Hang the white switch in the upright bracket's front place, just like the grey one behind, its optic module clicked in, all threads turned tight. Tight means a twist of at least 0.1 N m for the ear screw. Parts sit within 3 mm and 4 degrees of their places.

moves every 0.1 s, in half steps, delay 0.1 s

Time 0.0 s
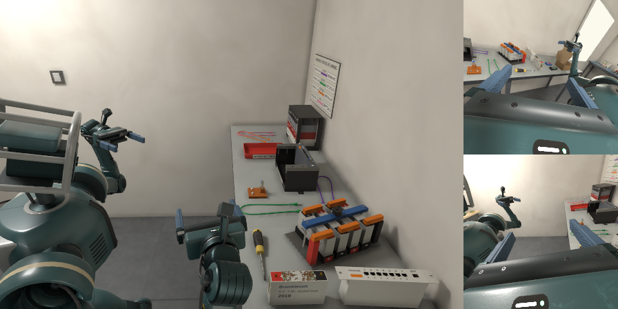C526 R486597378476507597597496524110e471661313 L413600474585507448449491415110e368669519

hold
R500496500 L500496500
R500486500e500486500 L500486500e500486500
R500472500e498472499 L500472500e501472498
R500460500e500460500 L500460500e500460500
R500450500e504452501 L500450500e497448505
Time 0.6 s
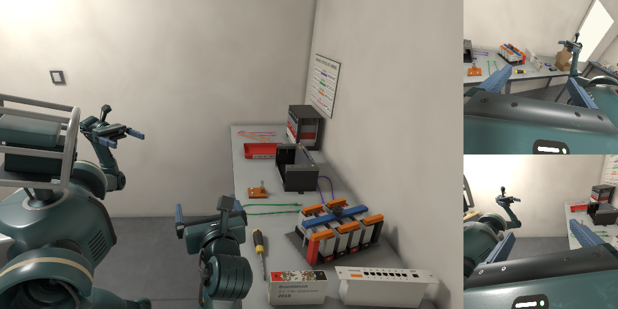C526 R486592378476507597597496524110e471658313 L413595474585507448449491415110e368666519

R500450500e504452501 L500450500e497448505
R500456500e500456500 L500456500e499456502
R500458500e500458500 L500456500e500458500
R500458500e500458500 L500456500e500458500
R500460500e500460500 L500460500e501460498
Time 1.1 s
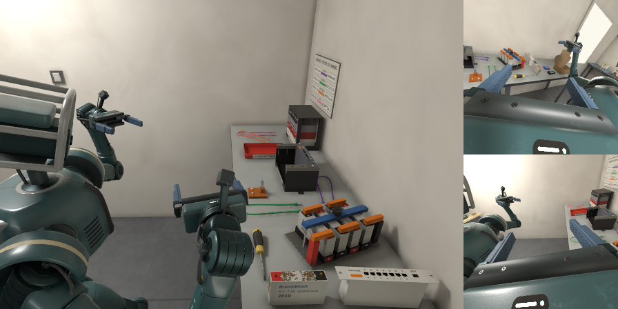C526 R486580378476507597597496524110e472646314 L413582474585507448449491415110e368653520

R500458500e500458500 L500460500e500460500
R500460500e500460500 L500460500e501462498
R500460500e498460499 L500460500e501460498
R500460500e498460499 L500460500e501460498
R500462500e498462499 L500462500e502464497
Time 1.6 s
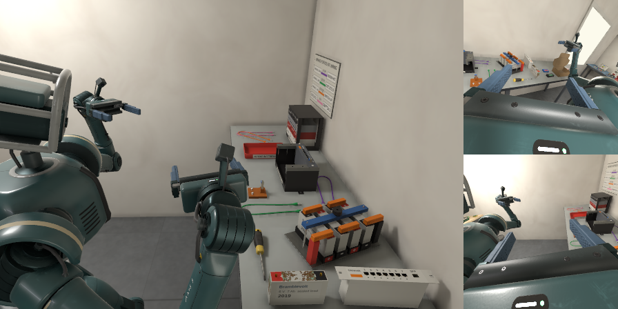C526 R486568378476507597597496524110e472634314 L413572474585507448449491415110e368642520

R500472500e496470499 L500472500e506474492
R500486500 L500486500e505488493
hold
hold
hold
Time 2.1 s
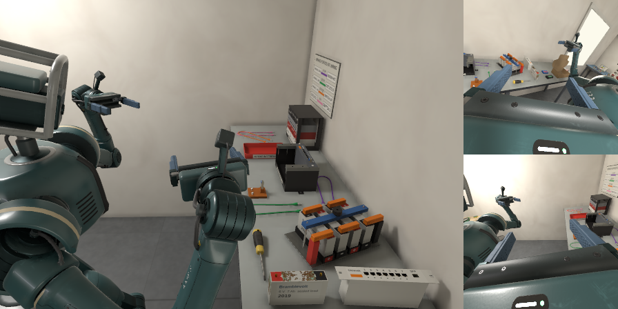C526 R486564378476507597597496524110e471628313 L413567474585507448449491415110e369636519

hold
hold
B502501499
B506505497
B511510494
B517515490
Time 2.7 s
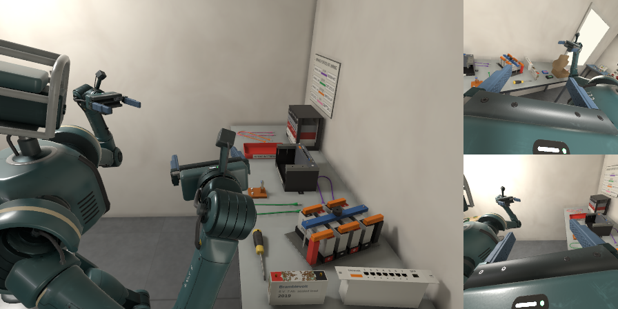C526 R487564379476507597597496524110e471628314 L415566475585507448448491415110e370636520

B523519487
B528523485
B532526483
B535529481
B539531479
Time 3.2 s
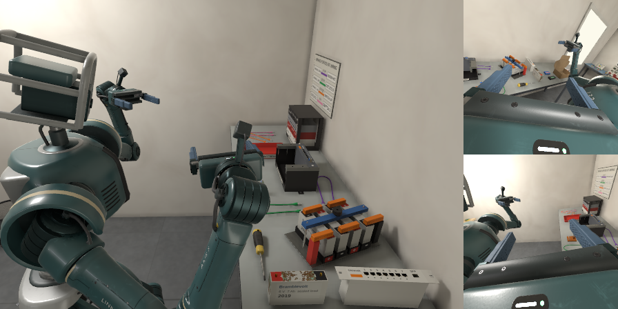C526 R496564389482507598598496518110e476628324 L429567489582507443444491418110e385636534

B542534477
B543535476
B544536475
B545537475
B546537475
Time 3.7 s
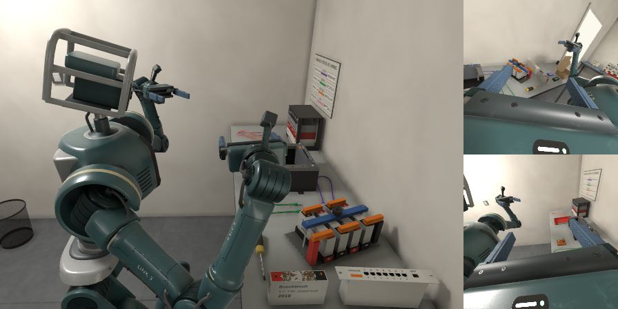C526 R511563403491507599599496510110e486628339 L454567508577507436437491423110e413636557

B545536476
B543534476
B540532478
B537530479
B533528481
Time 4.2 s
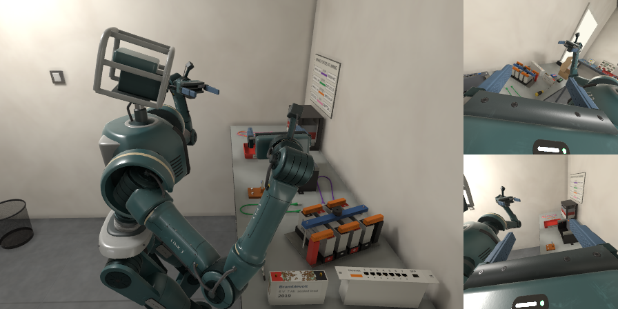C526 R529564415499507600600496501110e498628355 L480567526571507430430491429110e445636578

B530525483
B525521486
B520517489
B515513492
B510508495
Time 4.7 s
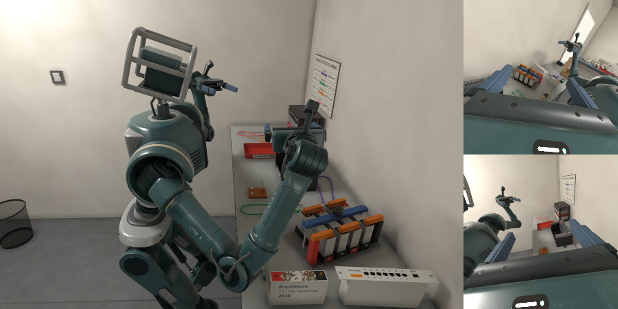C526 R540564422505507600600496495110e506628364 L497567535567507426426491433110e466636590

hold
hold
hold
hold
hold
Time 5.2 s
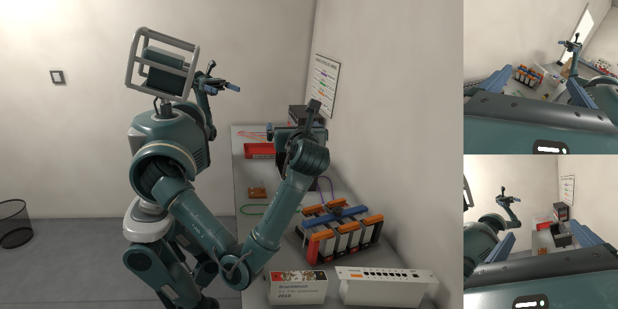C526 R541563423505507600600496495110e507628366 L499567536566507425426491433110e470636592

hold
hold
R508510496494502505460
R518526488486504512460
R532546479477510523460
R546564469467514533500
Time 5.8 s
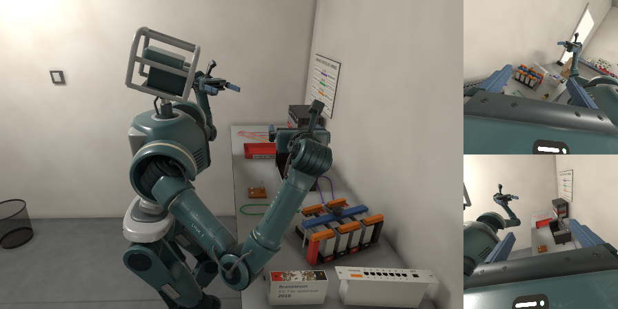C526 R543566422506512599600501494110e507627364 L499567536566507425426491433110e470636592

R558580460459522540500
R564588455456530542500
R565590453455536539460
R566590451456540538466
R567590450457544536500e491464481
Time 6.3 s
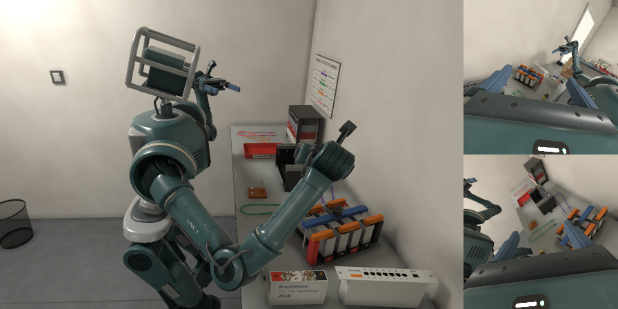C526 R558587412516550585590528467085e503618357 L499567536566507426426491433110e470636592

R566588449459548530500e493470485
R566586449461552524500
R566584449463554521500
R569582448464556516500
R569582448466558510500
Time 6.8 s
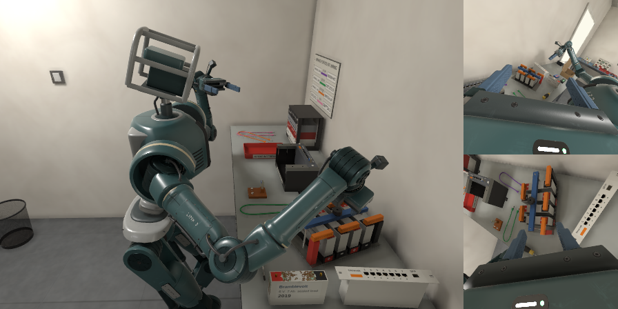C526 R576611398529581550555529422060e503612355 L499567536566507426426491433110e470636592

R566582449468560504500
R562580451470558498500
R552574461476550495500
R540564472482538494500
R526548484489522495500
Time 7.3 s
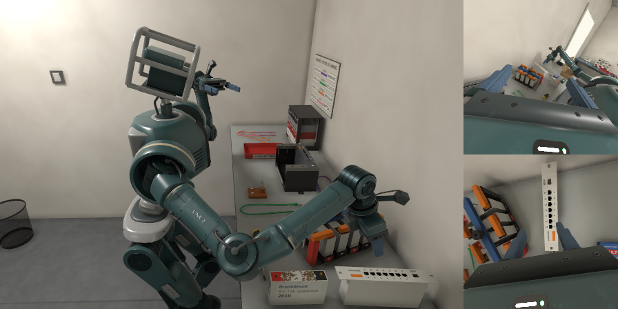C526 R592632384540591507506505400060e506614358 L499567536566507426426491433110e470636592

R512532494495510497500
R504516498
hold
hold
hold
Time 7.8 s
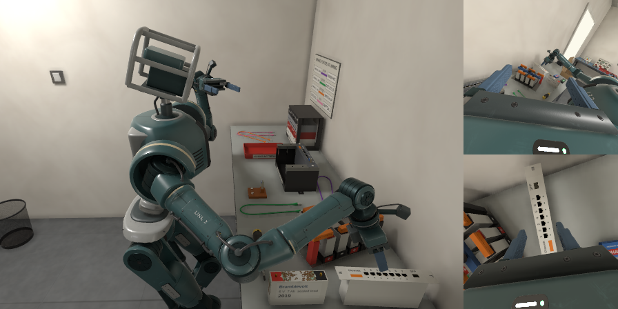C526 R596640382542591498495500400060e507616359 L499567536566507425426491433110e470636592

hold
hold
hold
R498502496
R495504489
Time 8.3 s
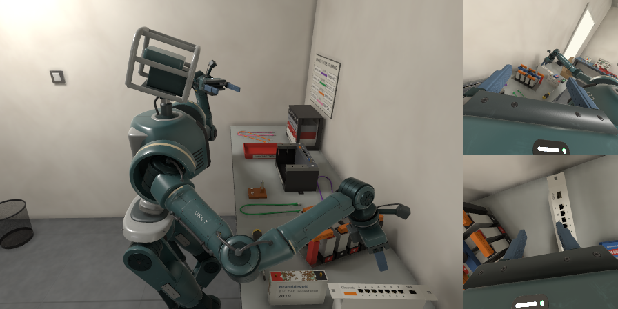C526 R596640382542591498495500400060e507616359 L499567536566507425426491433110e470636592

R492508480
R489512475
R487514474
R490510476
R495508487
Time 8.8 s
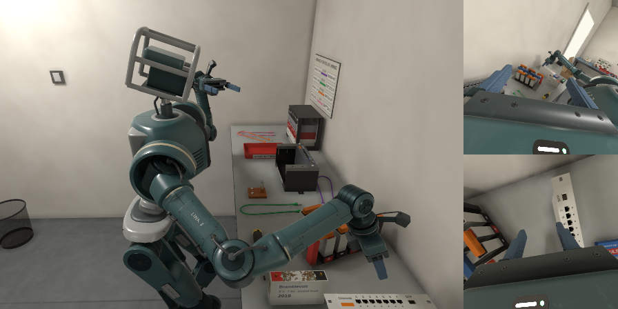C526 R593642377542591498495500400060e503617356 L499567536566507425426491433110e470636592

R497504493
hold
hold
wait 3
R496500492
R488502482500498500500
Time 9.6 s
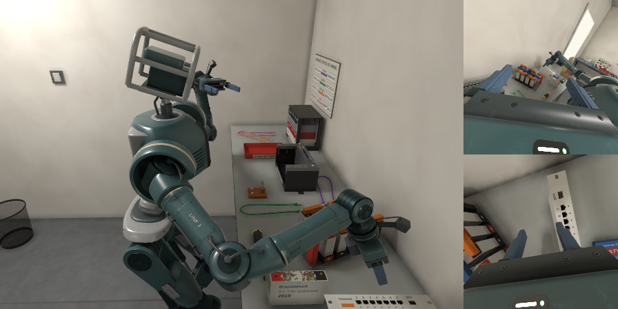C526 R593643375542591498495500400060e502617355 L499567536566507425426491433110e470636592

R478504465
R472506453499498502500
R473512449499496502500
R478520452
R491532464
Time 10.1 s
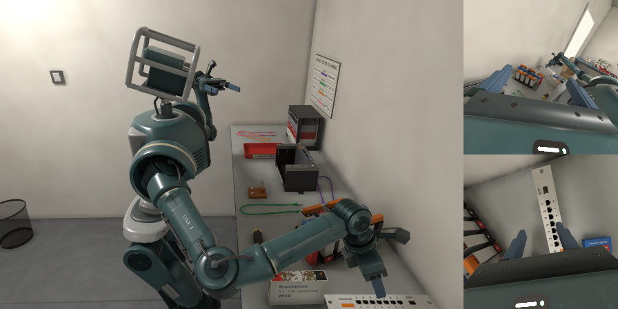C526 R587645365542591498497499400060e495616350 L499567536566507425426491433110e470636592

R505540479500498500500
R514544490
R518544498
R517538500
R514532500
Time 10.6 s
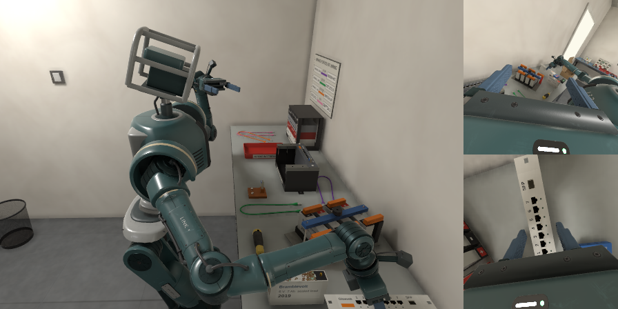C526 R588655360542591499499500400060e493619349 L499567536566507425426491433110e470636592

R510522500
R506514502
R503506500
hold
R500500500
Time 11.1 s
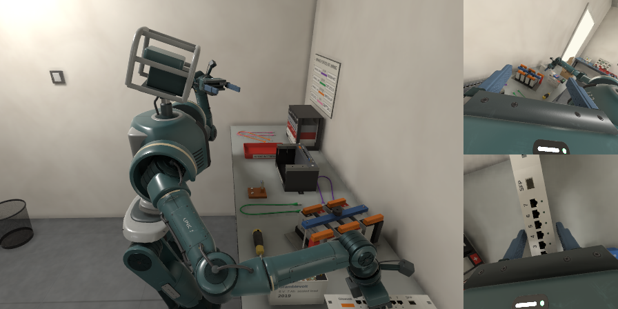C526 R591660360542591499499500400060e494621351 L499567536566507425426491433110e470636592

R500500500500500500470
hold
hold
hold
hold
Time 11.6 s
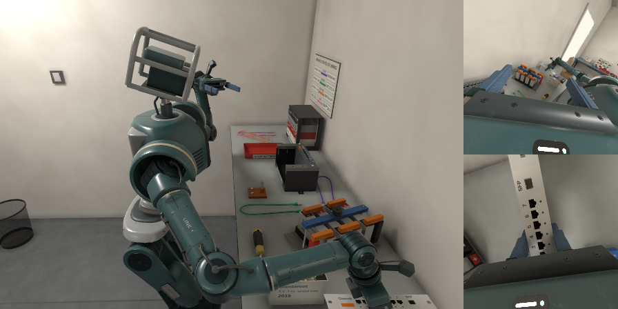C526 R591660360542591499498500400042e494621351 L499567536566507425426491433110e470636592

hold
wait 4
R500496500 L511502495500500500460
R500492500 L525504489502500501460
R500482500 L547506479500500503460
R500468500 L565508470499500504460
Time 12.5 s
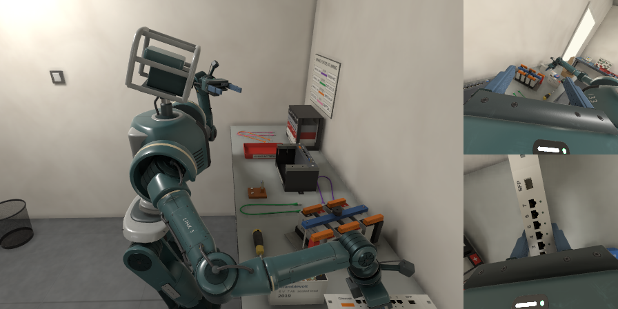C526 R591660360541591499499500400042e494621351 L503567534566508426426491433093e470636592

R502454501 L581512462501500506460
R500440500 L592514453503500507460
R497432500 L594518447503500510460
R497430500501502498500 L591522444503498510462
R496442502501506498500 L571522452503498510500e482408536
